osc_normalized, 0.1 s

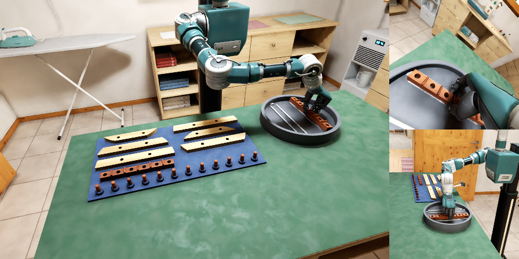R 463 267 55, 0 -13 -99, 1 99 -13, 19, tips 15 30 124, 24 63 125, 6 64 125, -10 42 56, -22 42 51. Base. Camera 1127 -379 586, -78 17 -61, 24 97 -4

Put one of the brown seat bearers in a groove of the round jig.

[-0.010, 0.002, -0.008, 0.000, 0.000, 0.000, 0.91, 0.000, 0.000, 0.000, 0.000, 0.000, 0.000, 0.000, 0.000, 0.000, 0.000, 0.000, 0.000, 0.000, 0.000, 0.000, 0.000, 0.000, 0.000]
